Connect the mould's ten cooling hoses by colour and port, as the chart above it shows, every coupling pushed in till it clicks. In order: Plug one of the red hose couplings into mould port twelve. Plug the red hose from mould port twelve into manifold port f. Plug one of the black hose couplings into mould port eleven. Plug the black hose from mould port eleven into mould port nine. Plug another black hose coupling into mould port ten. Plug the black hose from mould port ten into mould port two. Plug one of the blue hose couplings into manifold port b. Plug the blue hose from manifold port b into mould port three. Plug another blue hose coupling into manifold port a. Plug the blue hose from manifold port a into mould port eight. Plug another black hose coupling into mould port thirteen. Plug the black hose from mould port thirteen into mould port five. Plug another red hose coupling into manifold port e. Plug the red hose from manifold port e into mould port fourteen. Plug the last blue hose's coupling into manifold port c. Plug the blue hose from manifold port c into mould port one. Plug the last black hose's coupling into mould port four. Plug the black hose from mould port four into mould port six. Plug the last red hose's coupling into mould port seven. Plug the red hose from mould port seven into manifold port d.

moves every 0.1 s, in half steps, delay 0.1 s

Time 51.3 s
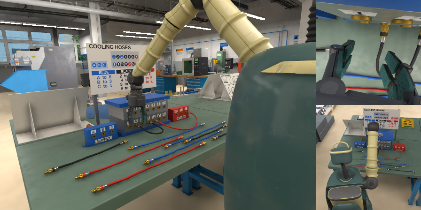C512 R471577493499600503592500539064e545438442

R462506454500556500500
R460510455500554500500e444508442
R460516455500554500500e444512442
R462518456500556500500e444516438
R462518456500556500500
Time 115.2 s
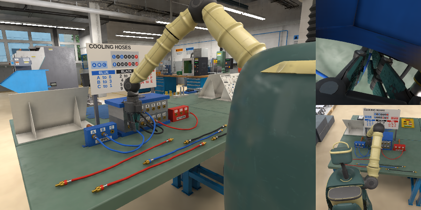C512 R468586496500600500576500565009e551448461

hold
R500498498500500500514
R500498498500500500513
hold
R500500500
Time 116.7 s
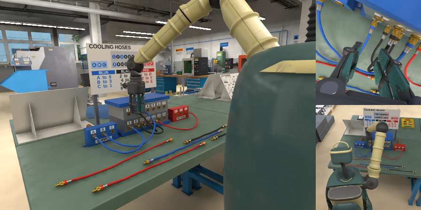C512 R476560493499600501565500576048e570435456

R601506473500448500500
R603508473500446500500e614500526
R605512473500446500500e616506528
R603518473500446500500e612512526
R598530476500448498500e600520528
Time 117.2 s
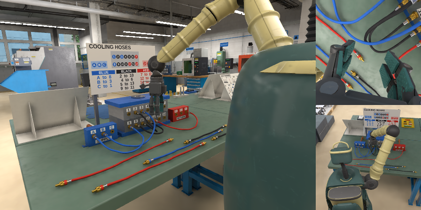C512 R503561486497600501523500597064e599433462

R592548477500448498500
R588560479500446498500
R586564477500446500500
R584562478500448500500e573542535
R578556480500452500500
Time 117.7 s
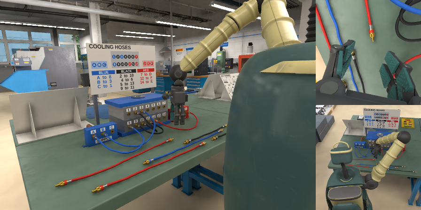C512 R527574480497600500473500596064e622441470

R566548484500458498500
R551538486500468498500
R529522490500480500500
R513508494
hold
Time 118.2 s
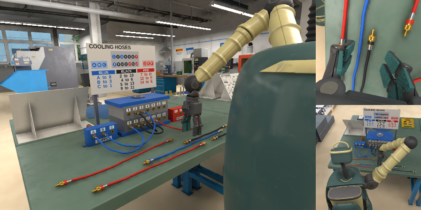C512 R543585476496600498442500582064e636449475

hold
R498500498
hold
R500502502500500498462
R499510508500496498500
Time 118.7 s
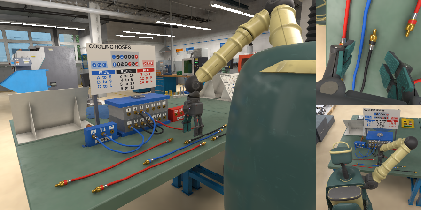C512 R544586476497600498442500581064e636449475

R498520514500490500500
R498530516500488500500e497526527
R500534514500488500500e493526527
R501532506
R500528500
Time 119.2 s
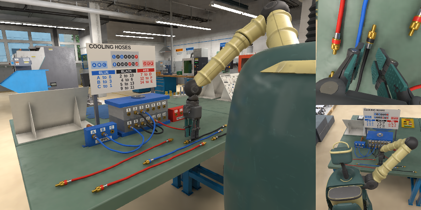C512 R543592480498600497435500576026e634454480

R500520498
R500514500
R500506500
R500506500500498500490
R500506500500498500490
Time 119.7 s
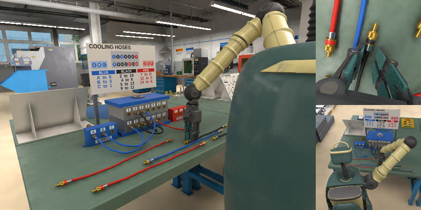C512 R543596480498600498435500576026e630454482

R500506500498500502490
R500506500498500502492
R500506500500500500494
R500506500500500500495
R500504500500500500495
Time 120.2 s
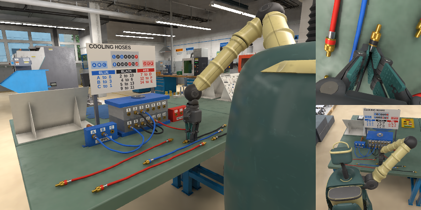C512 R543596480498600498434500575009e631454482

R500504500500500500495
hold
hold
R495484507500508500500
R490464515500518500500e517490488
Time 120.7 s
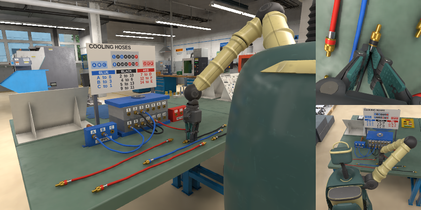C512 R543596480498600498435500576009e630454482

R483450526500532500500
R478450533500546500500
R473456542500552500500
R470462548500554500500e475476481
R470468550500554500500e468480488
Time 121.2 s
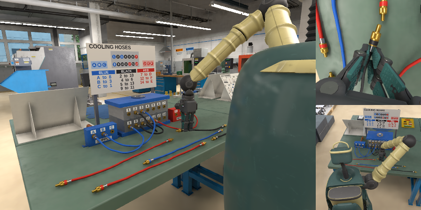C512 R538584489497600499467500594009e630449477

R470474552500552500500e460480489
R466478553500552500500e454480490
R466482553502554500500e450484490
R466486555502554500500
R467490557500552500500
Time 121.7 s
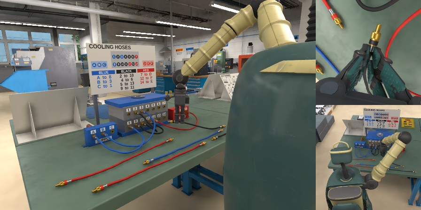C512 R528578504497600501521500598009e617443473

R467494557500552500500
R467498557502554500500
R466502555502554500500
R466508555500552500500e438508506
R468522550500542500500e441516515
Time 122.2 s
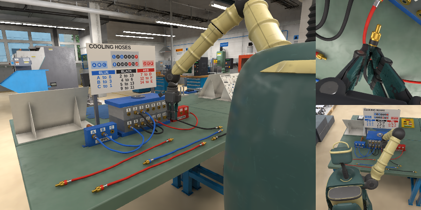C512 R519578520498600501565500576009e600443473

R471534542502532502500e444522517
R477536529502518502500
R486528516
R493514507
hold
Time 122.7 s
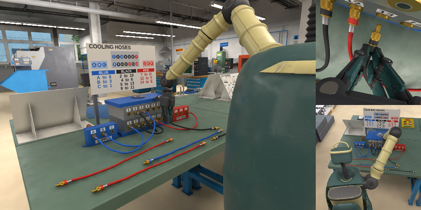C512 R514585527498600502576500565009e591447477

hold
hold
hold
R497498504498500498500
R493498507496500497500
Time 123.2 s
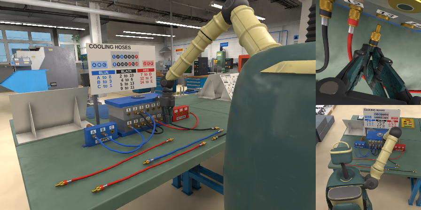C512 R514586527498600502576500565009e590447477

R491498509
R491498509
R493498505
R495500505
hold
